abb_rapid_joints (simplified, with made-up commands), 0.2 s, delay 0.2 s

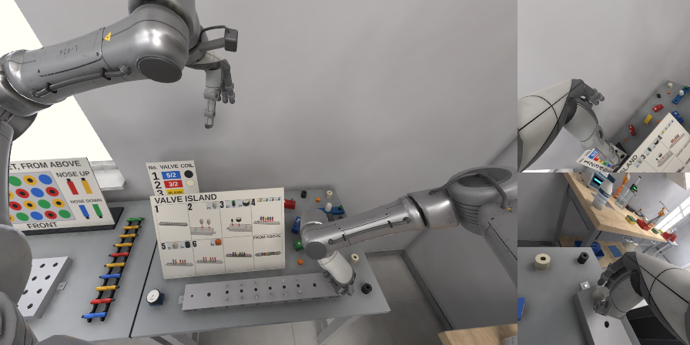R joints 72 34 -108 111 88 -86 -141, 432 -171 59, 0 0 -100, -59 -81 0, 31, tips 15 27 134, 26 74 136, 7 74 135, -11 44 71. L joints 78 66 -46 133 73 -99 79, 570 186 539, 0 0 -100, -100 0 0, 104, tips 9 10 133, 25 -112 135, 6 -113 135, -11 -113 131. Torso joints 915. Base. Head 11 43. Camera 138 17 769, 71 13 -69, 18 -98 0
T_ROB_R: MoveAbsJ [72.4,33.7,-108.1,110.8,88.1,-85.7,-140.7], v10, fine, tool0;
T_ROB_R: g_MoveTo 31.0;
T_ROB_R: Set_thumb [14.7,27.1,134.3];
T_ROB_R: Set_index [25.8,74.2,135.8];
T_ROB_R: Set_middle [6.8,74.4,135.4];
T_ROB_R: Set_ring [-10.8,43.6,71.0];
T_ROB_L: MoveAbsJ [78.1,65.9,-45.6,133.1,73.3,-99.2,79.4], v10, fine, tool0;
T_ROB_L: g_MoveTo 103.7;
T_ROB_L: Set_thumb [8.8,9.9,133.1];
T_ROB_L: Set_index [24.9,-112.5,134.8];
T_ROB_L: Set_middle [6.5,-112.6,135.3];
T_ROB_L: Set_ring [-11.4,-113.2,131.3];
Set_torso [915.2];
Set_base [0.0,0.0,0.0];
Set_head [10.6,43.1];

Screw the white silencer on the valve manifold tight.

T_ROB_R: MoveAbsJ [72.4,33.7,-108.2,111.0,87.9,-85.8,-140.2], v10, fine, tool0;
T_ROB_R: g_MoveTo 25.8;
T_ROB_R: Set_thumb [15.2,30.6,134.3];
T_ROB_R: Set_index [25.8,69.2,135.8];
T_ROB_R: Set_middle [6.8,70.9,135.4];
T_ROB_R: Set_ring [-10.8,43.9,70.3];
